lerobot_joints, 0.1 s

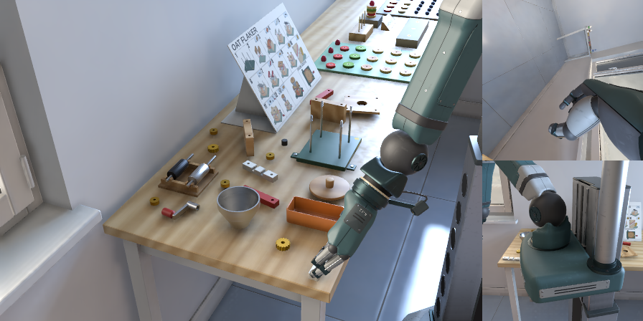R joints 52 43 112 -22 -45, 413 -469 170, -16 -49 -86, 95 -30 0, 21, tips 15 22 124, 15 73 126, 6 43 74. Torso joints 756. Base. Camera 1130 -445 849, -82 -18 -54, -19 98 -5
{"j1.pos": 51.8, "j2.pos": 42.9, "j3.pos": 112.3, "j4.pos": -21.9, "j5.pos": -44.9, "grip.pos": 22, "thumb_x.pos": 14.7, "thumb_y.pos": 21.6, "thumb_z.pos": 124.3, "index_x.pos": 15.1, "index_y.pos": 72.6, "index_z.pos": 125.7, "middle_x.pos": 6.2, "middle_y.pos": 43.5, "middle_z.pos": 74.0, "t1.pos": 756.4, "forward.pos": 0.0, "left.pos": 0.0, "turn_left.pos": 0.0}

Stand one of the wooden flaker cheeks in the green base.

{"j1.pos": 51.8, "j2.pos": 42.8, "j3.pos": 112.4, "j4.pos": -21.9, "j5.pos": -44.9, "grip.pos": 22, "thumb_x.pos": 14.8, "thumb_y.pos": 21.3, "thumb_z.pos": 124.3, "index_x.pos": 14.5, "index_y.pos": 72.0, "index_z.pos": 125.2, "middle_x.pos": 6.2, "middle_y.pos": 43.5, "middle_z.pos": 74.1, "t1.pos": 756.4, "forward.pos": -47.3, "left.pos": 0.2, "turn_left.pos": -0.5}
